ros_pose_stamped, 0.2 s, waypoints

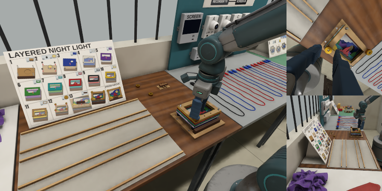R 337 68 115, 9 -12 -99, 66 -74 14, 37. Base. Camera -65 399 503, 78 -21 -59, -22 -97 5
pose: {position: {x: 0.3374, y: 0.0682, z: 0.1149}, orientation: {x: 0.932, y: 0.355, z: 0.020, w: 0.070}}
gripper: {position: 0.0371}
base: {forward: 0.0000, left: 0.0000, turn_left: 0.000}

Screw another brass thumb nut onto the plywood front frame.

pose: {position: {x: 0.3597, y: 0.0781, z: 0.1230}, orientation: {x: 0.870, y: 0.489, z: 0.028, w: 0.062}}
base: {forward: -0.0002, left: -0.0001, turn_left: 0.000}
